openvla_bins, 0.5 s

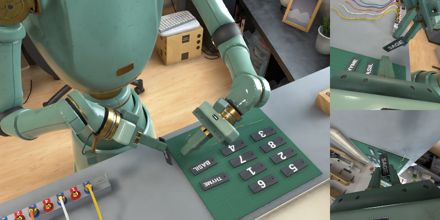R -17 82 830, 81 37 45, -44 -13 89, 24. L 53 99 858, -72 69 9, -53 -63 57, 0. Camera 744, 0 -68 -74

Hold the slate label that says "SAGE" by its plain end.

128 128 128 128 128 128 0 122 130 128 128 128 128 0
